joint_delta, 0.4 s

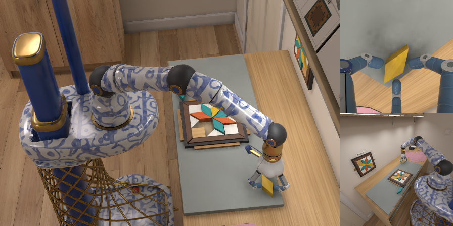R joints 34 62 5 57 -5 61 -42, 585 -319 837, 0 0 -100, 97 22 0, 47, tips 0 -32 132, 27 15 132, -27 16 132. Torso joints 529. Base. Camera 283 -1316 2230, 0 70 -71, 100 -6 -7

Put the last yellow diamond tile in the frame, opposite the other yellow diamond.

R501501500500500499499491t500505500i496498500m504497500 B500500500
